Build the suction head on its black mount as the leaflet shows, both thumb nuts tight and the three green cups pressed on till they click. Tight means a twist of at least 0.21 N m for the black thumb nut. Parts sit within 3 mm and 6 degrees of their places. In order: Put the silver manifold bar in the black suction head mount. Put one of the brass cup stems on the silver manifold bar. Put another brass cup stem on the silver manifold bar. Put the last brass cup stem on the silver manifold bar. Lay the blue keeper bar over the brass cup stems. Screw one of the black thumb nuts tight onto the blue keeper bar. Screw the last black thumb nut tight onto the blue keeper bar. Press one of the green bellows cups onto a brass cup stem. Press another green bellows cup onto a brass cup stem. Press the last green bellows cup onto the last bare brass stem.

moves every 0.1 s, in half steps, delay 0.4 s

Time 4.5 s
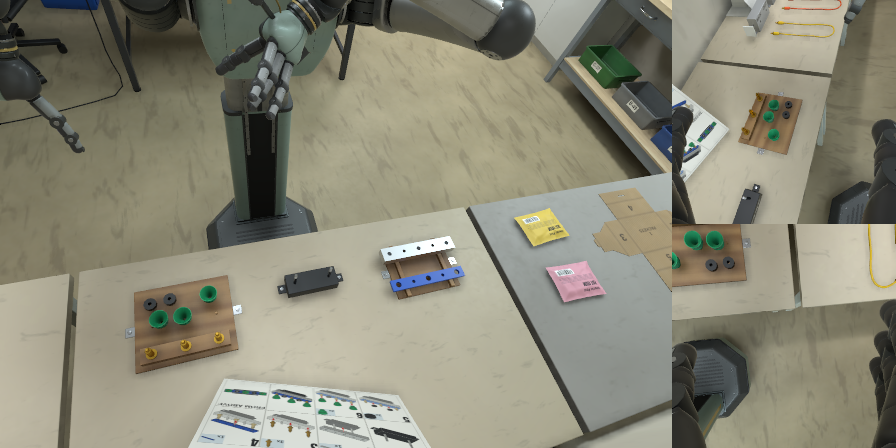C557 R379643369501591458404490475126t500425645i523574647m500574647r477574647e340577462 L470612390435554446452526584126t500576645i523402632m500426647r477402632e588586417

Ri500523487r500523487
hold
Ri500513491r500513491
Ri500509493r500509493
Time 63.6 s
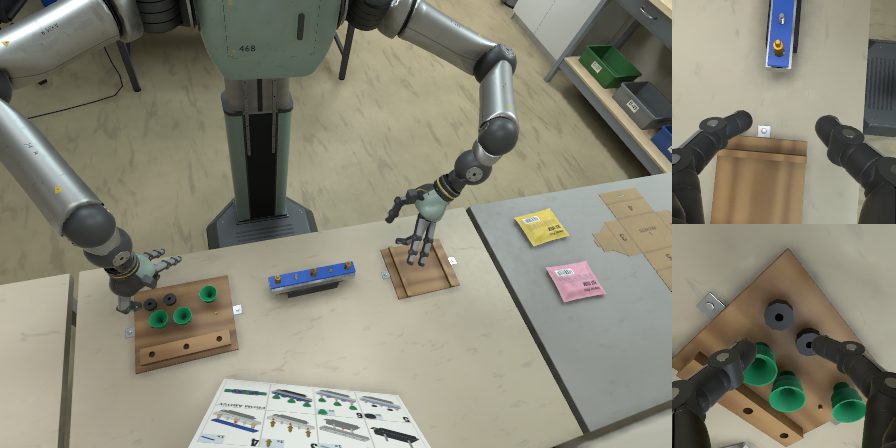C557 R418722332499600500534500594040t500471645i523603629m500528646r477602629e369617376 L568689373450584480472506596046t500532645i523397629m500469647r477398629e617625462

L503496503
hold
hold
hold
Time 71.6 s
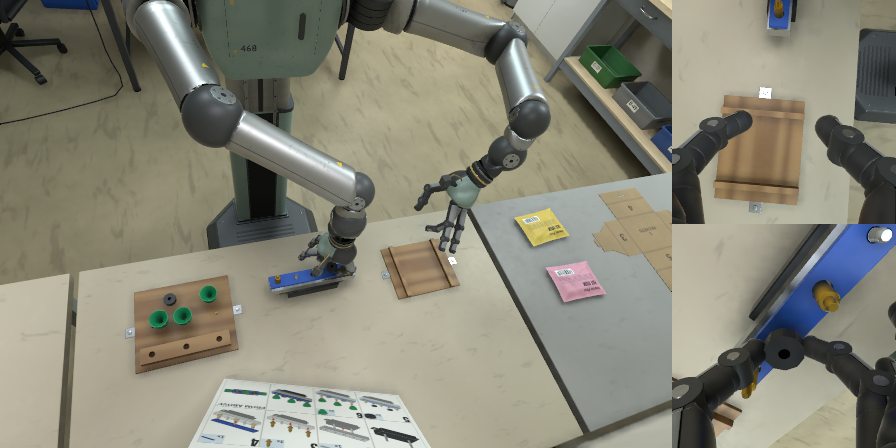C557 R527720356499600501414499551023t500479644i523578645m500519646r477578645e462615372 L580684377450584481472505596046t500532645i523397629m500469647r477398629e619619466

R497498501
hold
hold
hold
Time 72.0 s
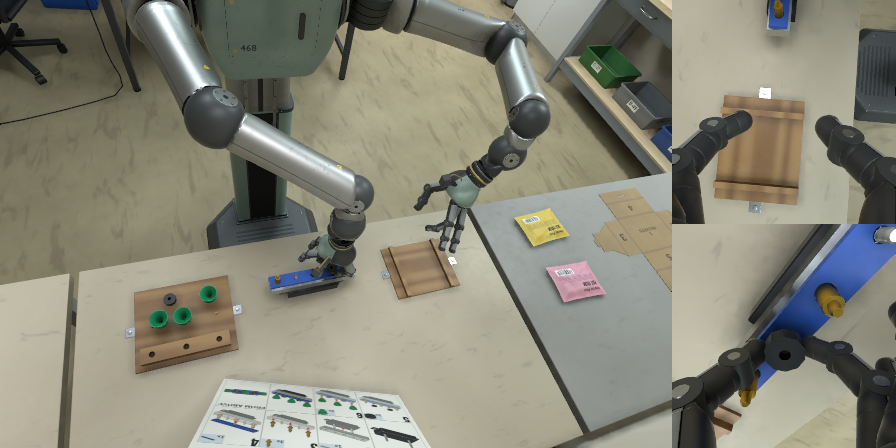C557 R527721356499600501414499551023t500479644i523578645m500520646r477578645e463616372 L580683378450584480472505596046t500532645i523397629m500469647r477398629e619619466

hold
hold
R495500503498510499500
R495500503498524499500
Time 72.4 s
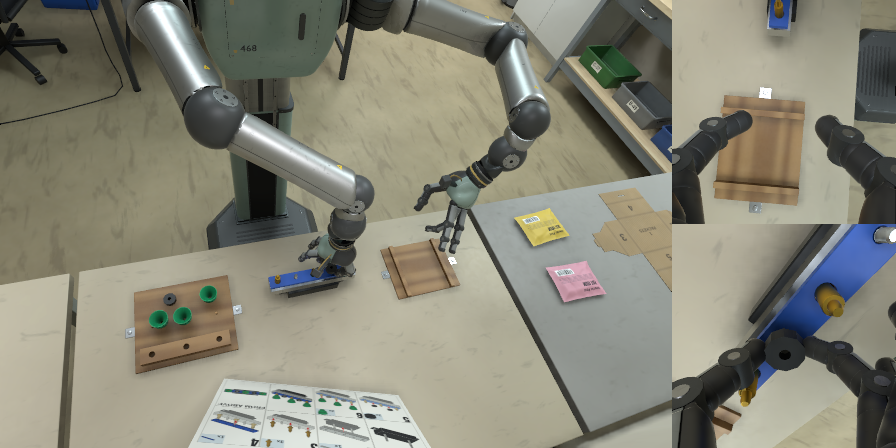C557 R527721356499600501414499551023t500479644i523578645m500520646r477578645e463616372 L580684377450584481472505596046t500532645i523397629m500469647r477398629e619619466

R495500503498550499500
R495500503500576500500t500509497m500486495
R495500503500588500500t500503499m500495499
R495500503500584500500t500499500m500501500e504518501
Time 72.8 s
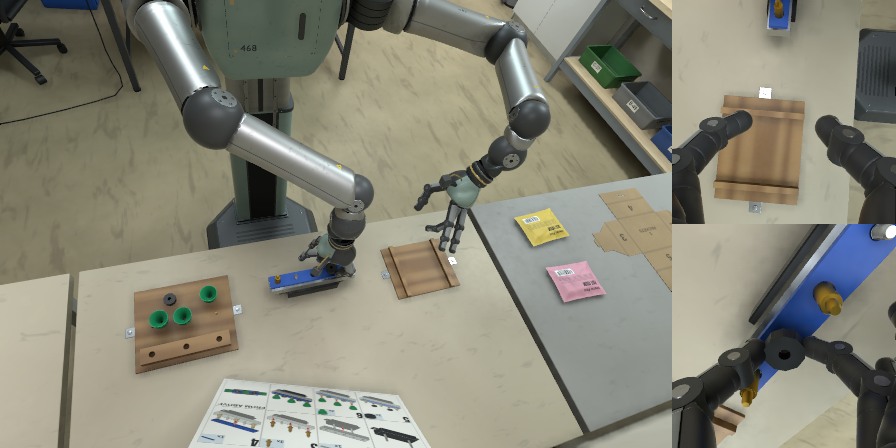C557 R527721356499600500418499558023t500479644i523578645m500520646r477578645e462616371 L580684377450584481472505596046t500532645i523397629m500469647r477398629e619619466

R488498505500552500500
R481496509t500499500e490492493
R472498514499504502500m500501500e483488493
R468498521t500499499m500503500
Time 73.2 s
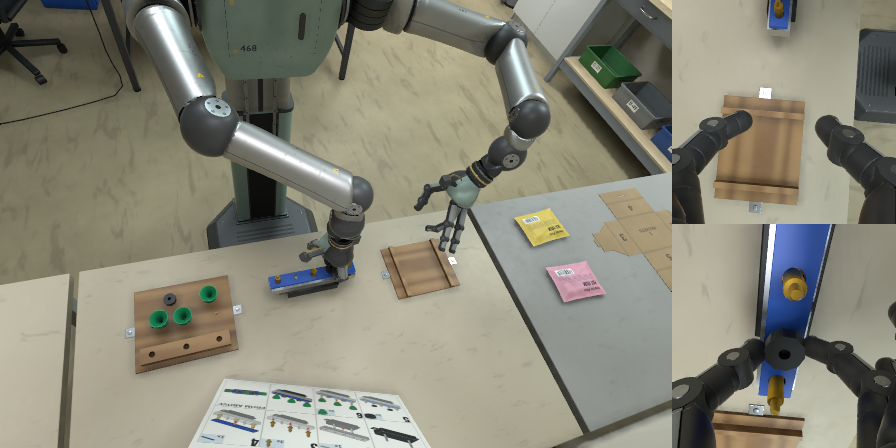C557 R527721356499600500465500594025t500478644i523578645m500521646r477578645e460620371 L580684377450584481472505596046t500532645i523397629m500469647r477398629e619619466

R471498531t500496499i500508496m500506500r500508496
R478498537t500496499i500516491m500506500r500516491
R494498540i500517490r500517490
R511500537i500515490r500516490e514496509
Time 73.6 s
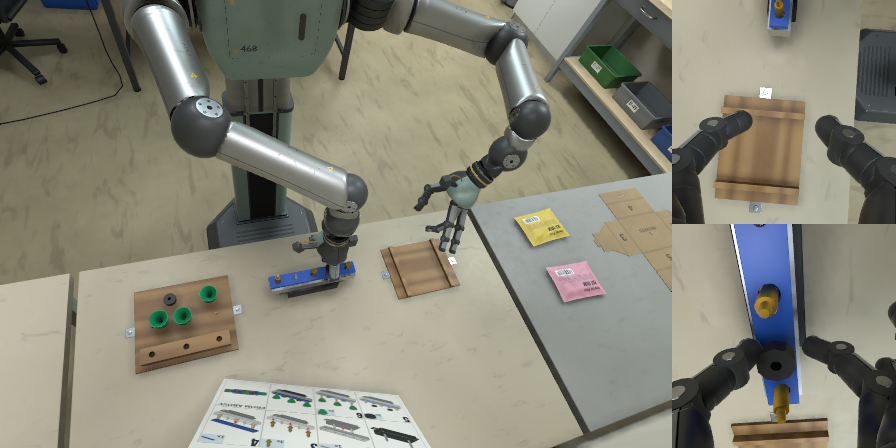C557 R522721358499600499474500596030t500473645i523578645m500522646r477578645e456619369 L580684377450584481472505596046t500532645i523397629m500469647r477398629e619619466

R530500530t500501500i500510492r500510492e536484518
R543498518501498498500i500507494r500507494
R551498499r500504496
R540500481t500493502
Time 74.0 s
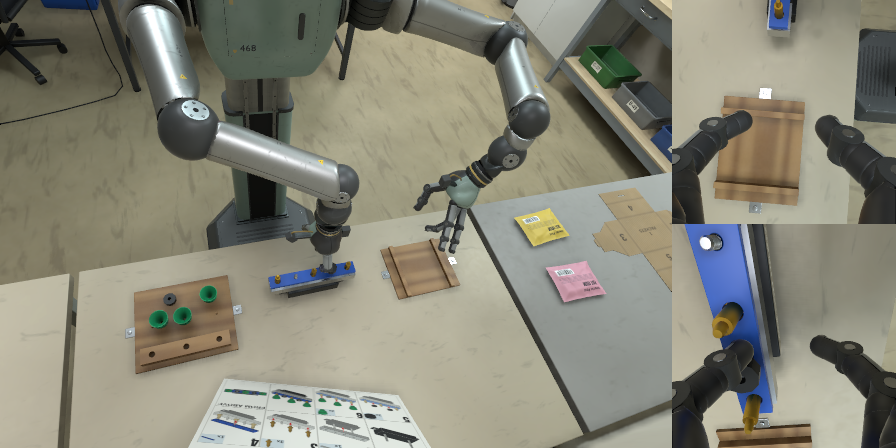C557 R520721365498600499474500597040t500469644i523595635m500527646r477595635e454619368 L580684377450584481472505596046t500532645i523397629m500469647r477398629e619619466

R522502465t500491503r500502499
R501500458t500490503
R478498462t500491502
R463496472t500493501
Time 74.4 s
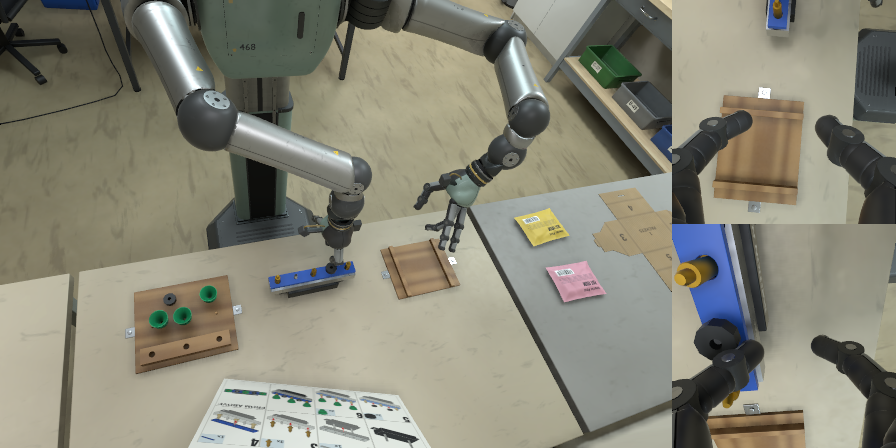C557 R529721367499600500473500596034t500476643i523602630m500528646r477601630e463618372 L580684378450584480472505596046t500532645i523397629m500469647r477398629e619619466

R453498483
R456498501
R467496517t500503499
R478498529t500505499
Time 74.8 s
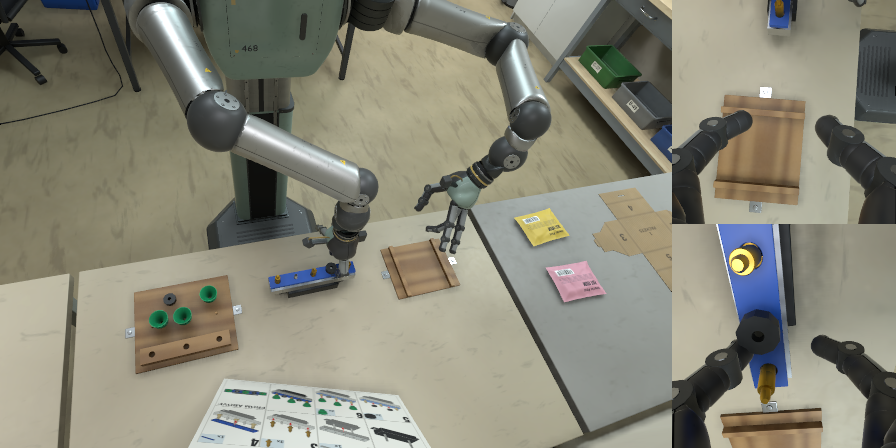C557 R527721360499600500473500596044t500465646i523602629m500528646r477603629e461617371 L580684377450584481472505596046t500532645i523397629m500469647r477398629e619619466

R496500534
R510500535i500501500
R528498530t500505499
R543498522
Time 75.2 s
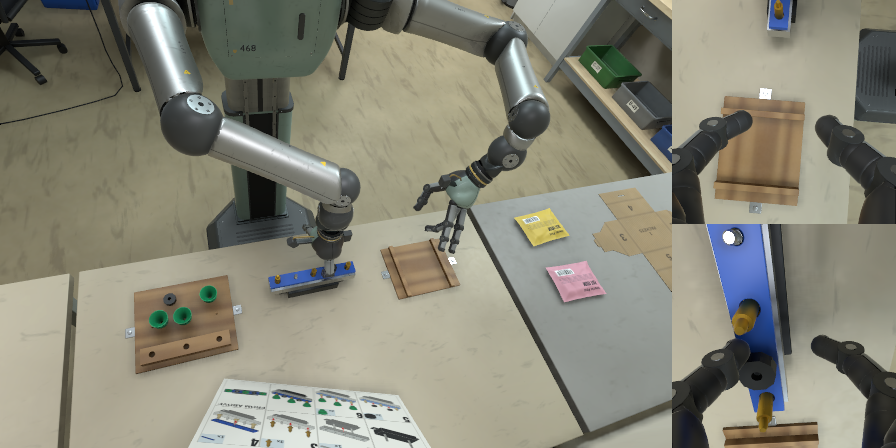C557 R520721362499600499473500596043t500466645i523602629m500528646r477603629e454617368 L580684377450584481472505596046t500532645i523397629m500469647r477398629e619619466

R556498509t500502500
R548500486t500495502
R525502466t500492502
R501500458t500491502
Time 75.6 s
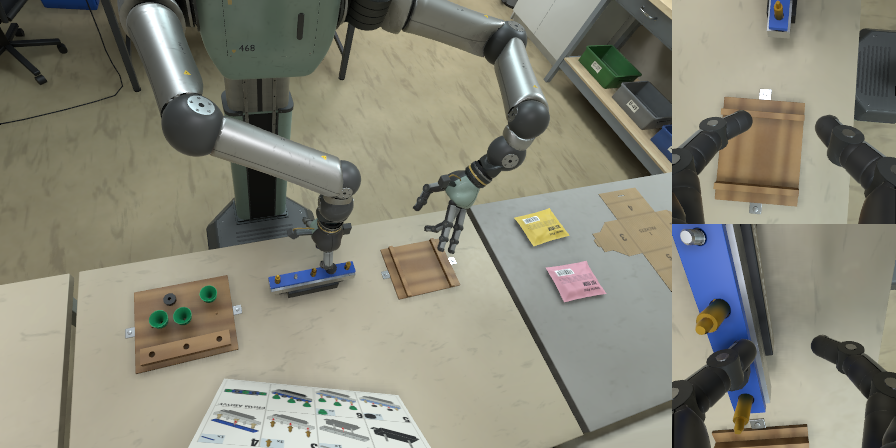C557 R523721368499600500475500597033t500477643i523603629m500528646r477603629e458618369 L579683377450584481472505596046t500532645i523397629m500469647r477398629e619619466

R478498464t500493502
R463496472t500493501
R452498487t500496501
R455498503
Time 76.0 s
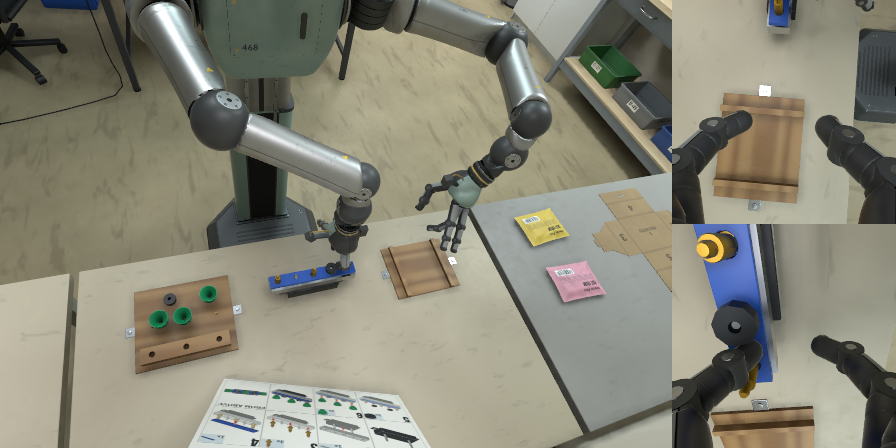C557 R531721363499600500473500596036t500473644i523603629m500528646r477603629e464618373 L581684377450584481472505596046t500532645i523397629m500469647r477398629e619619466

R467498519t500502500
R478498529t500504499
R496498534
R510498535t500504499
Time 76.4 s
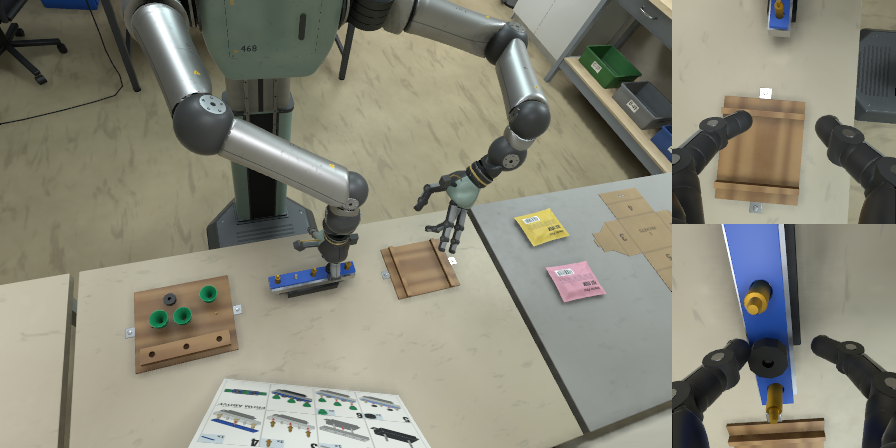C557 R523721359499600500473500596044t500466646i523603629m500528646r477603629e456617369 L580684377450584481472505596046t500532645i523397629m500469647r477398629e619619466

R528498530t500504499
R543498522t500504499
R555498507t500501500
R547502483t500495502
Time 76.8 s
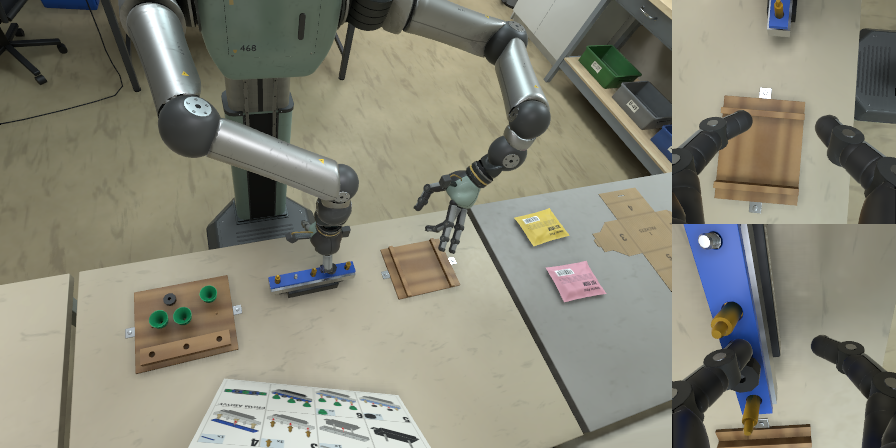C557 R520721365498600499474500597042t500468645i523603629m500528646r477603629e454618368 L580684377450584481472505596046t500532645i523397629m500469647r477398629e619619466

R525502468t500492502
R502500461t500490502
R478498462t500490502
R466498468t500491502e484494491
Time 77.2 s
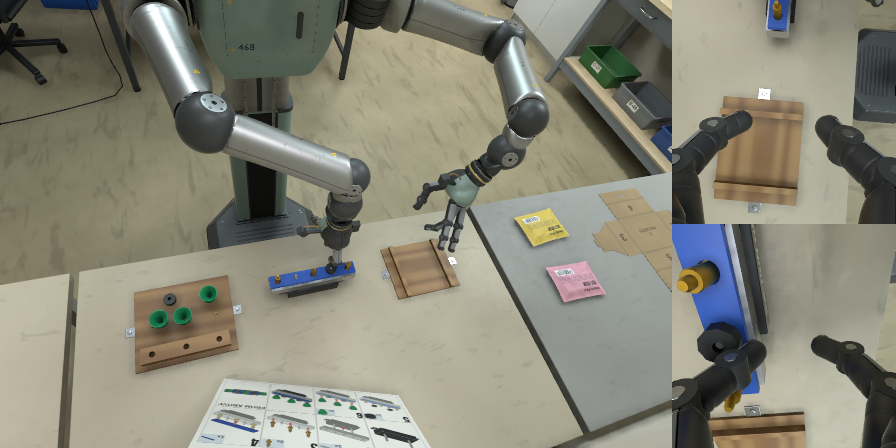C557 R529721367499600500473500596032t500478643i523603629m500528646r477603629e462619372 L580684378450584480472505596046t500532645i523397629m500469647r477398629e619619466

R468498482e490494493
Re500498500
Rt500502500
Rt500504499
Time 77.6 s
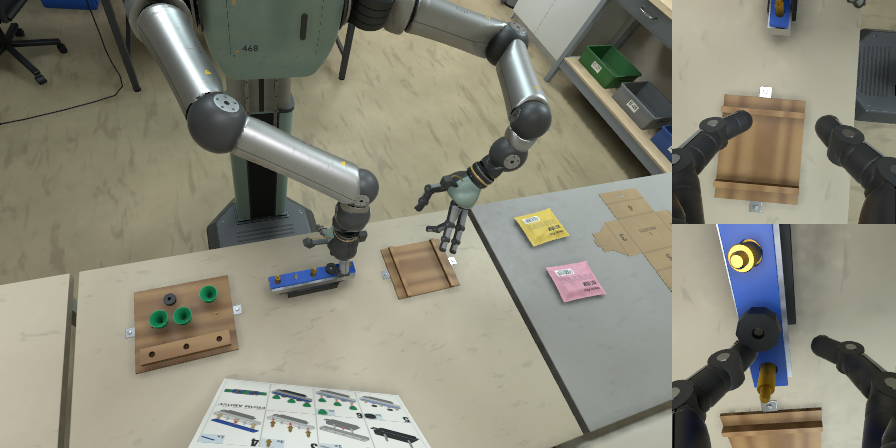C557 R528721359499600500473500596043t500467645i523603629m500528646r477603629e461618371 L580684377450584481472505596046t500532645i523397629m500469647r477398629e619619466

R497500501
Rt500504499
R487498502t500504499
R470498507t500505499
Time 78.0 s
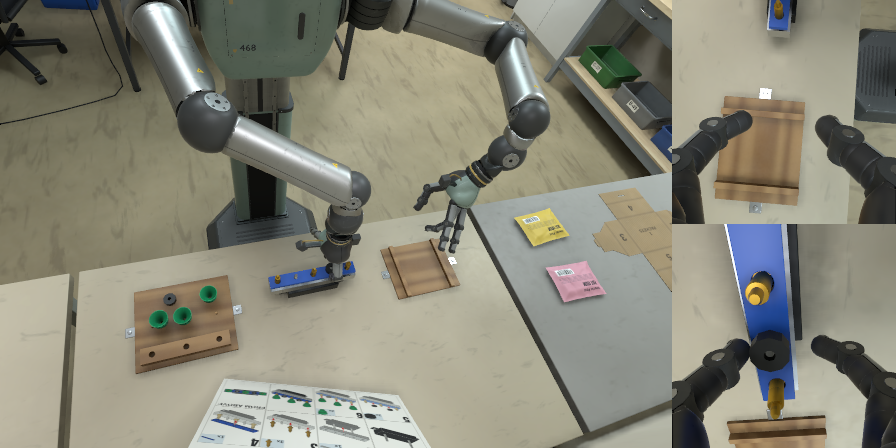C557 R526721359499600500473500596043t500467646i523603629m500528646r477603629e461617371 L580684377450584480472505596046t500532645i523397629m500469647r477398629e619619466

R464498516
R469498526
R485498535t500506499
R503498539
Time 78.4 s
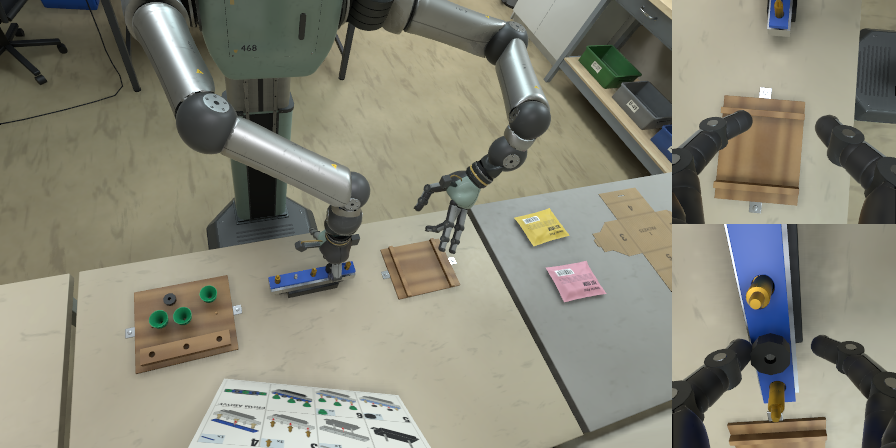C557 R524721359499600500473500596042t500468645i523603629m500528646r477603629e458617369 L580684377450584481472505596046t500532645i523397629m500469647r477398629e619619466

R521498534
R535500523t500502500
R544500507t500499500
R539500489t500495501
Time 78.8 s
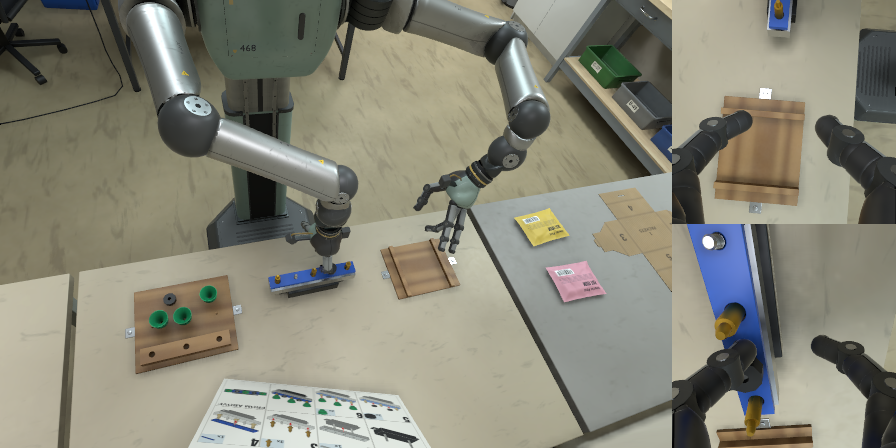C557 R520721365499600499474500596038t500472645i523603629m500528646r477603629e454617368 L580684377450584480472505596046t500532645i523397629m500469647r477398629e619619466

R525500474t500493502
R509500463t500492502
R490500459t500490502
R472498464t500491502
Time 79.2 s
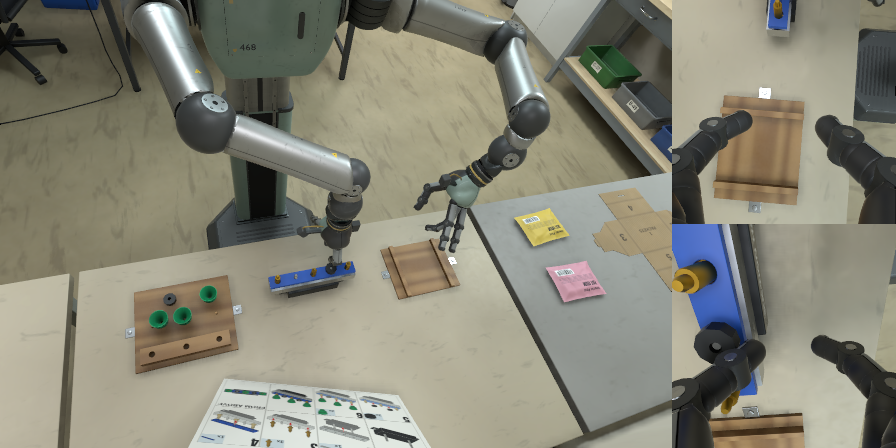C557 R528721368499600500473500596032t500477643i523603629m500528646r477603629e462618372 L580684378450584480472505596046t500532645i523397629m500469647r477398629e619619466

R454498473t500491501
R447500490
R455498509t500500499
R469496524t500503500
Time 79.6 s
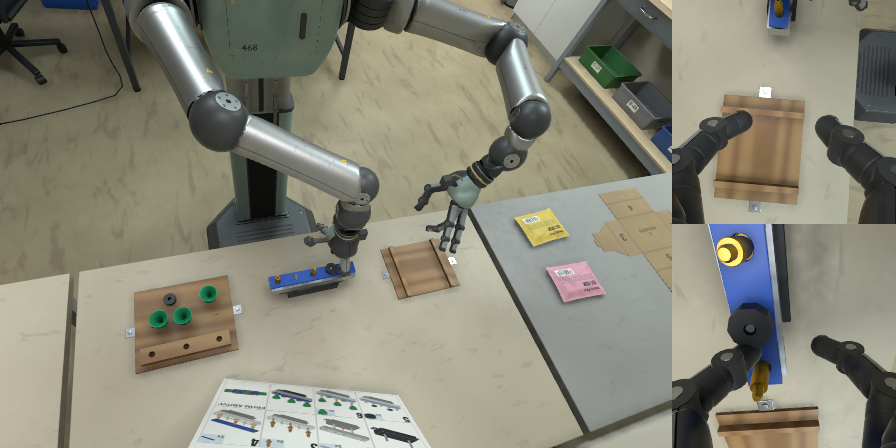C557 R530721361499600500472500596041t500469645i523603629m500528646r477603629e462618372 L581684377450584480472505596046t500532645i523397629m500469647r477398629e619619466

R486498531t500504500
R503500537t500505500
R520500531
R536498526t500505499
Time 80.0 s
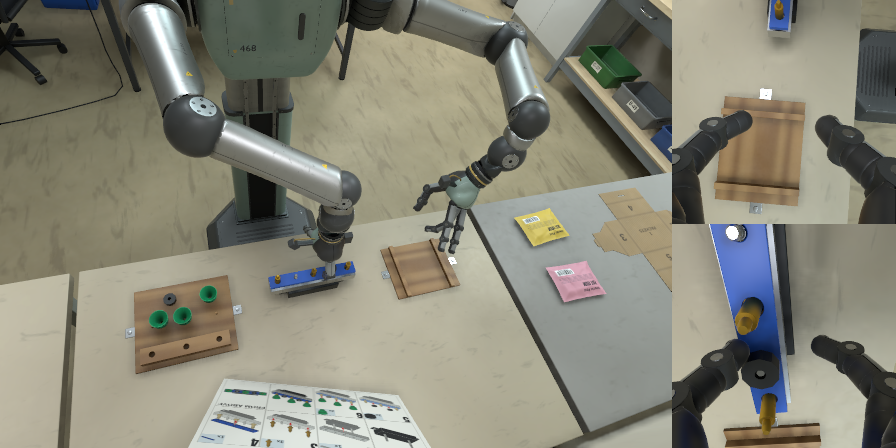C557 R520721361499600500473500596044t500465645i523603629m500528646r477603629e454618368 L579683377450584481472505596046t500532645i523397629m500469647r477398629e619619466

R552498516t500504499
R554500496t500498500
R536502473t500494501
R512502462t500492502
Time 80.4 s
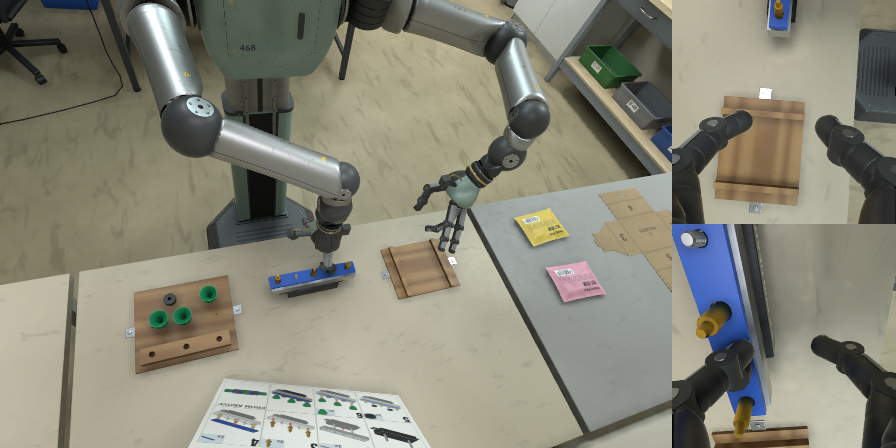C557 R521722367498600499475500597036t500474644i523603629m500528646r477603629e456618369 L579683377450584481472505596046t500532645i523397629m500469647r477398629e619619466

R489500461t500491502
R469498465t500492502
R455496477t500493501e476490484
R450498493
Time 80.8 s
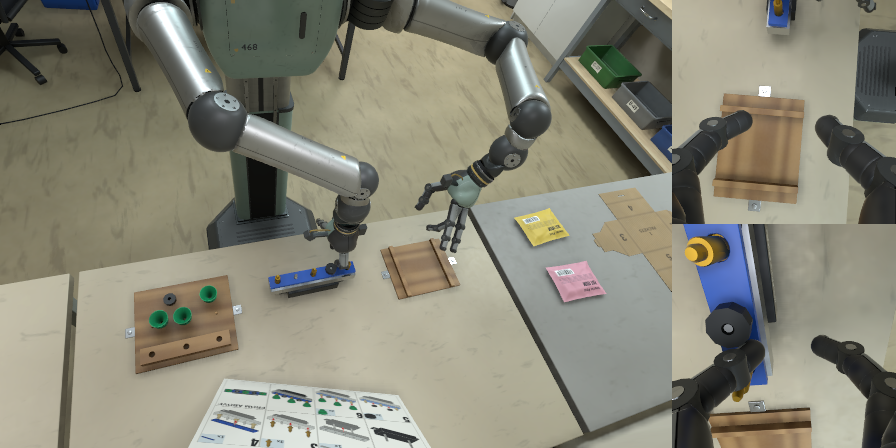C557 R531722364499600500473500596035t500475644i523603629m500528646r477603629e464619373 L581684378450584480471505596046t500532645i523397629m500469647r477398629e619619466

R473498498t500501500
R512498487t500503500
R530500484500480500500t500504500m500499501
R518500491500442500500t500502499m500499500
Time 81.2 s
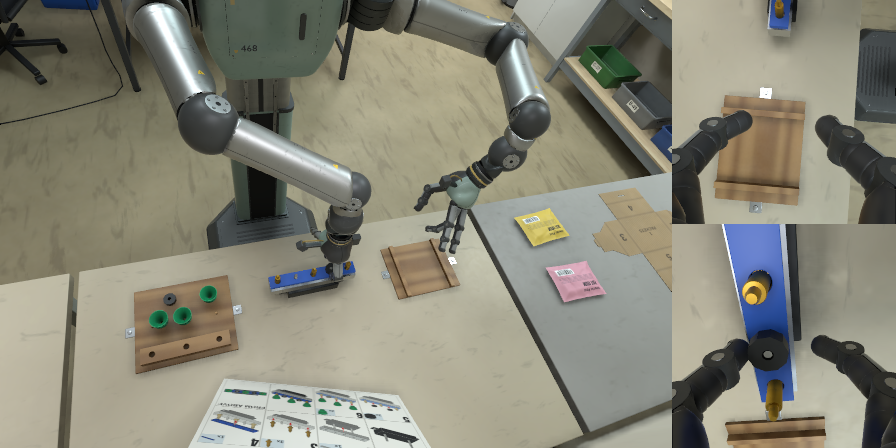C557 R524722359499600500473500596045t500465646i523603629m500528646r477603629e458617369 L580684377450584481472505596046t500532645i523397629m500469647r477398629e619619466

R501498496500416500500t500506498i500498501m500492498r500499501
R496496501500410500500t500504499i500500499m500499500r500499500
R493496502501408498500t500504499i500499500m500496499
R495498503501408498500t500500501i500502499m500501501r500501499e510486503
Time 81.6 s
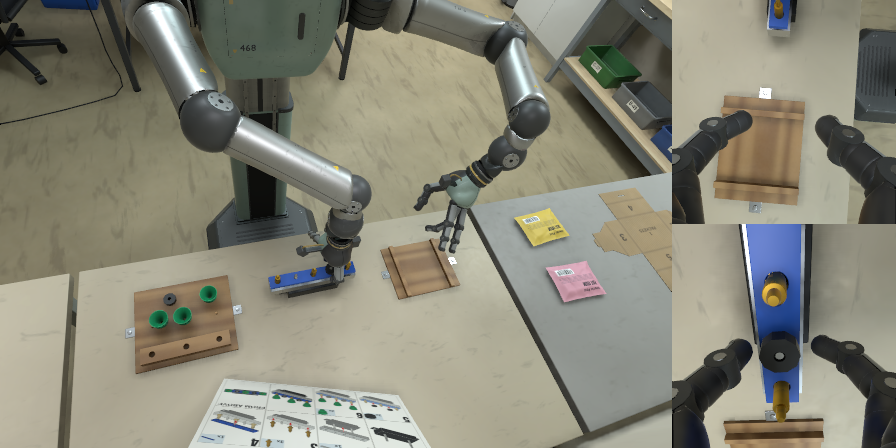C557 R527722356499600500454500589041t500468645i523603629m500527647r477603629e462616372 L580684377450584480472505596046t500532645i523397629m500469647r477398629e619619466

R499500502500430500500t500503501m500497501
R499498502500466500500t500504501m500497501
Rt500505500m500496500
Rt500505500m500497500r500502498
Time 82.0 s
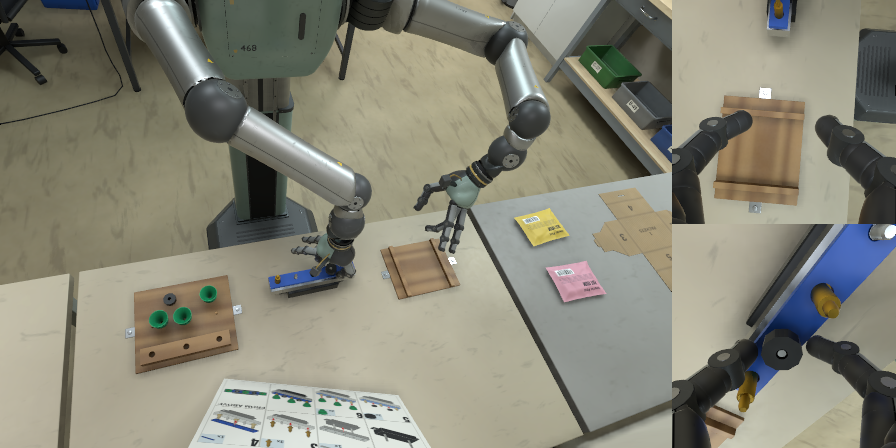C557 R527722356499600500408499539034t500472644i523602629m500523646r477599632e464612372 L580684377450584481472505596046t500532645i523397629m500469647r477398629e619619466

Rt500503499m500495499
R496500501500526500500t500510497i500498502m500484495r500499500
R497500501498570499500t500517494i500495504m500475489r500497503
R497498501498600499500t500518493i500492507m500474488r500494505
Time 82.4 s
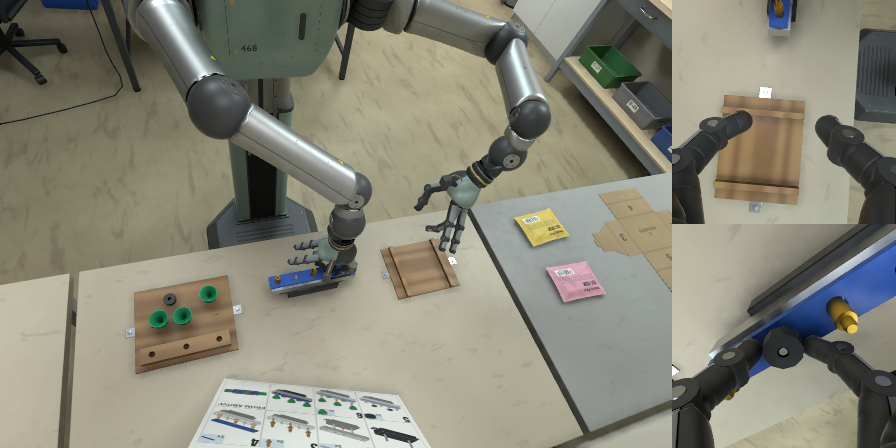C557 R527722356499600500403499525027t500476645i523602629m500521647r477601631e464611373 L580684377450584481472505596046t500532645i523397629m500469647r477398629e619619466

R497498501500610500500t500517494m500475489r500494505
R498498499500608500500t500515495i500494505m500478491r500494505
R496496499500612500500t500513496i500493505m500480492r500495504
R496496501500610500500t500511496m500481493e502524501
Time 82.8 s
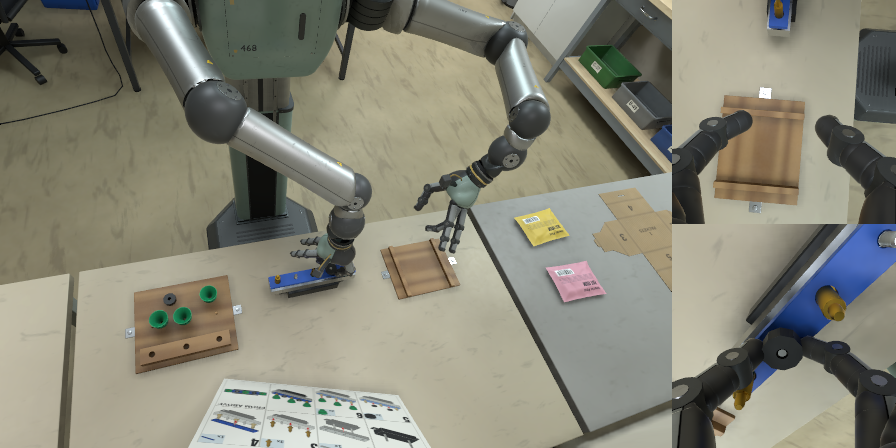C557 R527722356499600500424500565022t500478644i523598633m500518646r477597634e463615372 L580684377450584480472505596046t500532645i523397629m500469647r477398629e619619466

R496498499498610499500t500510497m500483494r500498501e506514502
R496498499498608499500t500505498i500502499m500491497r500501500e506504502
R496498501500610500500t500499500i500505497m500499500e503502503
R496498501500562500500m500500499e510492503
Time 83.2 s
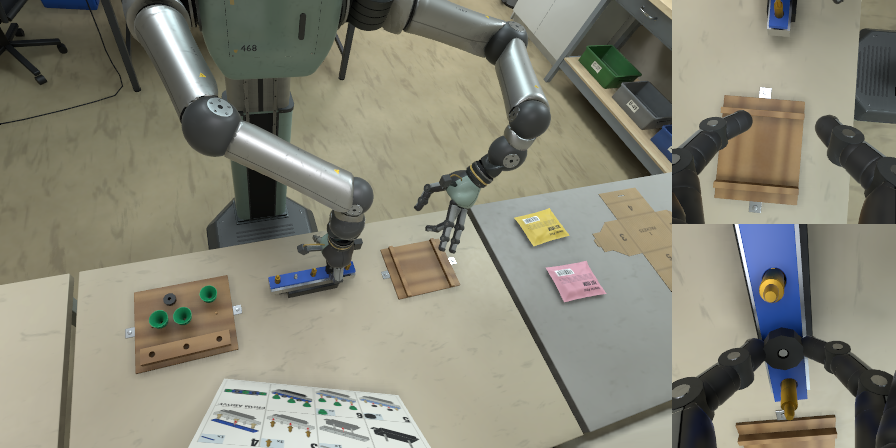C557 R527722357499600500497500600022t500479645i523589640m500518646r477590639e461621371 L580684377450584481472505596046t500532645i523397629m500469647r477398629e619619466

R496498501500470500500t500499500i500503498m500500499
R497498501500410500500t500499500
R497498501500392500500t500498500m500499500
R497498501500390500500t500495500i500502499m500503500r500502498
